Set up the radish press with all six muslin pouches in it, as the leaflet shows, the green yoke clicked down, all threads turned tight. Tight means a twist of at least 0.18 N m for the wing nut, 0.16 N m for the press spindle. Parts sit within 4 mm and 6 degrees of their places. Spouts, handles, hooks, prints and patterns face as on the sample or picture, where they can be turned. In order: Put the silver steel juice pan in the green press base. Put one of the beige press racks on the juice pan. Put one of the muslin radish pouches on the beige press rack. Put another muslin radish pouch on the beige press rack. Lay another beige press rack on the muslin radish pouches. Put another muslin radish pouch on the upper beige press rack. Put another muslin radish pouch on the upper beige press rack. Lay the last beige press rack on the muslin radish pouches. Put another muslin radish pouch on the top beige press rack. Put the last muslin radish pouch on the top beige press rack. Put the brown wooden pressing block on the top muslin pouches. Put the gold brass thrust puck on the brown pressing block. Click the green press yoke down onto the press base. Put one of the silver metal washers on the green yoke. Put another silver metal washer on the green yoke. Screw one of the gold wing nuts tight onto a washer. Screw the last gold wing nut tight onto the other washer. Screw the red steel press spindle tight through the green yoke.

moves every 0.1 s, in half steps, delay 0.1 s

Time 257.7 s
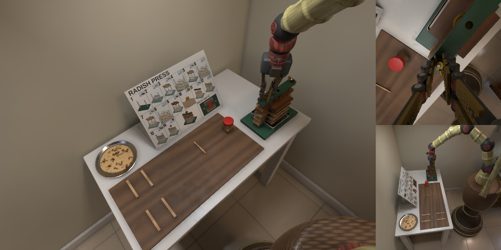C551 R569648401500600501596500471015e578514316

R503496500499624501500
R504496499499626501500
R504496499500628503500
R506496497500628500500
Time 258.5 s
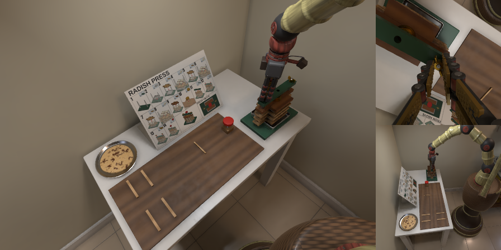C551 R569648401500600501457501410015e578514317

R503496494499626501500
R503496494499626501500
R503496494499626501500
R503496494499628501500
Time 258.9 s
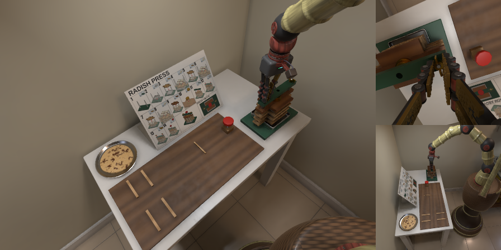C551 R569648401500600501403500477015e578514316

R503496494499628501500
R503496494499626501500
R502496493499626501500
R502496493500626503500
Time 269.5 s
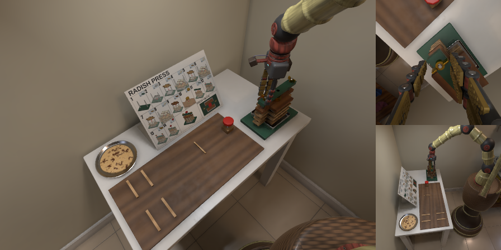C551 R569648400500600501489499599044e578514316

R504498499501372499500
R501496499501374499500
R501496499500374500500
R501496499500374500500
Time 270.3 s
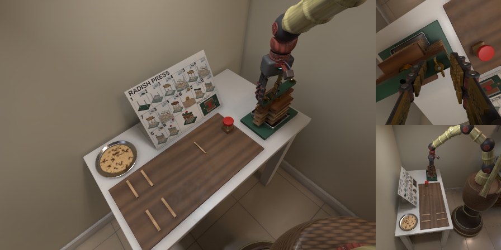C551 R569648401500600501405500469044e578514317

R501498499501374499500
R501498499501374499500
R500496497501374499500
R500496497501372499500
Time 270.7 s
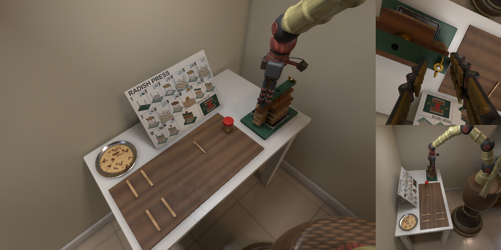C551 R569648401500600501465501406044e578514317

R500496497501372499500
R501498499500374500500
R501496499500374500500
R501496499501374499500
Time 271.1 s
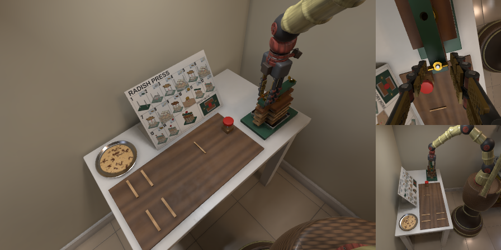C551 R569648401500600501551501414044e578514317

R500496497501376499500
R500496494501394499500
R502496496500418500467
R503496497500452500500
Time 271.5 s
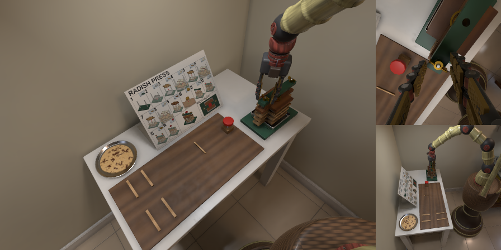C551 R569648401500600501597500476044e578514317

hold
hold
hold
hold
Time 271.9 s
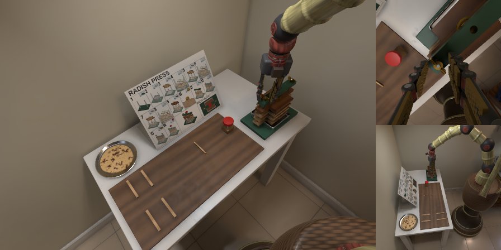C551 R569648401500600500600500490034e578515317

hold
hold
hold
hold
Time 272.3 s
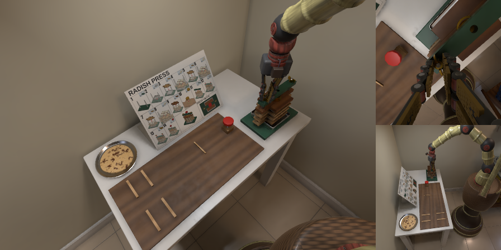C551 R569648401500600500600500490016e578515317

hold
hold
R501496499501530501500
R503496500501562501500
R503496500501594501500
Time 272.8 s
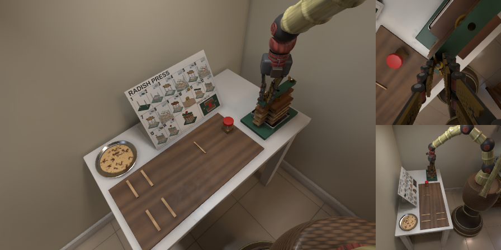C551 R569648401500600501597500477016e578515317

R503496500500614500500
R503496500499624501500
R506496500499628501500
R507496499499628501500
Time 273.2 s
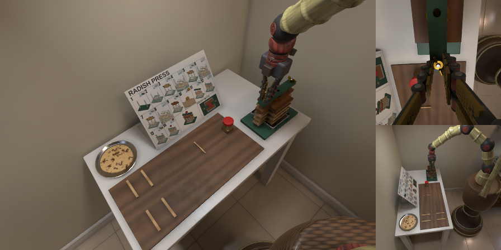C551 R568648401500600500553500415016e578515317

R507496499500628500500
R509496498500628500500
R507496496500628500500
R509496495499628501500
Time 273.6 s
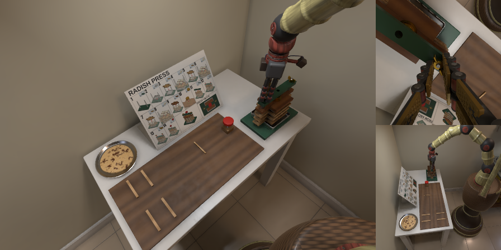C551 R568648401500600501467501406016e578515317

R509496495499628501500
R507496493499628501500
R509496492497628500500
R507496490497628500500
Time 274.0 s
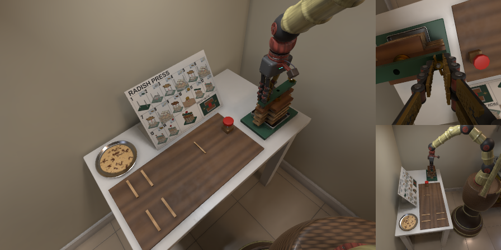C551 R569648402499600502406500467016e578514317

R507496490497628500500
R505496490499628501500
R505496490497628503500
R503496489497628503500
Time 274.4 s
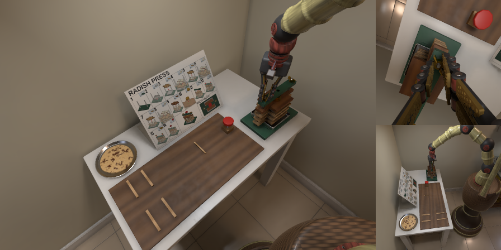C551 R569648402500600502415499553016e578514316

R502496490497628503500
R502496490497628503500
R500496492497628503500
R500496492497628503500
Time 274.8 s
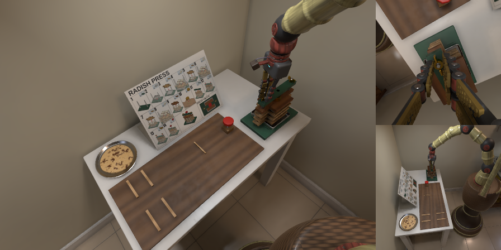C551 R569649401500600502488498599016e578514316

R499496493497628503500
R497496494497628503500
R499496496499622501500
R499496496499598501500
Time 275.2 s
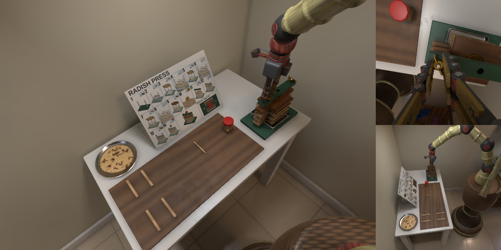C551 R569649401500600501570499572016e578514316

R500496497499568501500
R500496497499542501500
R500496497499528501529
hold
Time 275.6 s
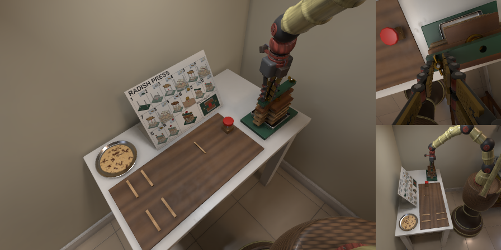C551 R569649401500600501594499535016e578514317

hold
hold
hold
hold
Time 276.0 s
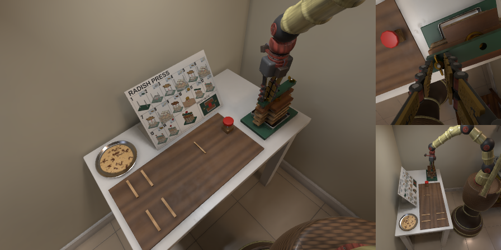C551 R569648401500600501595500531024e578514317

hold
hold
hold
hold
R501496499500476500500
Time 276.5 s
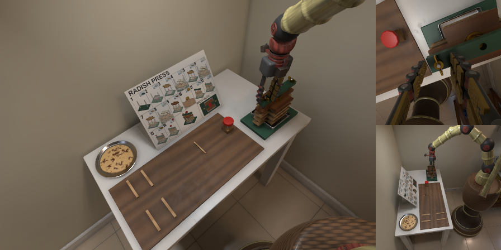C551 R569648401500600500595500531045e578514317

R503496497501446499500
R503498497501416499500
R502498496500398500500
R503496497500390500500
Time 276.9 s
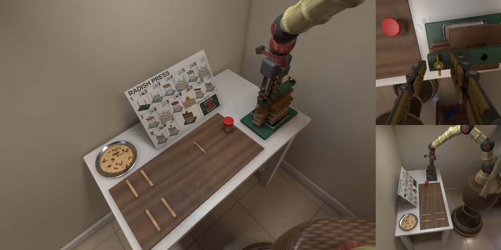C551 R569649401500600501580499561045e578514317

R503496497501386501500
R503496497503386500500
R503496497501386499500
R503496497501386499500
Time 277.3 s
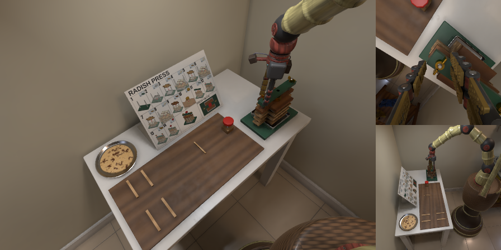C551 R569649400499600501513499599045e578514317

R503498500500386500500
R503498500500388500500
R504496499501388499500
R503496497501386499500
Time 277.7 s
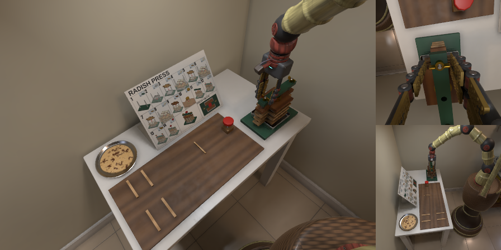C551 R569649401499600501438499579045e578515317

R503496497501386499500
R501496499501386499500
R501496499501390499500
R501496499500406500500
